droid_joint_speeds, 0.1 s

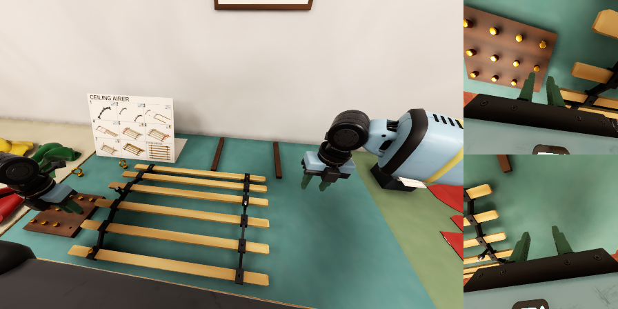R joints 115 43 -96 105 91 -85 61, 486 -201 157, 0 0 -100, 1 -100 0, 44. L joints 122 96 -117 103 86 -74 9, 343 572 69, 0 -2 -100, 3 -100 2, 24. Torso joints 445. Base. Head 8 44. Camera 174 12 561, 71 10 -69, 14 -99 0

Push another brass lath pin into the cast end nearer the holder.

[0.00, -0.01, 0.00, -0.01, 0.00, 0.00, -0.01, 0.60, -0.05, -0.11, -0.05, -0.19, 0.07, 0.11, -0.09, 0.78, 0.000, 0.000, 0.000, 0.00, 0.00, 0.00]
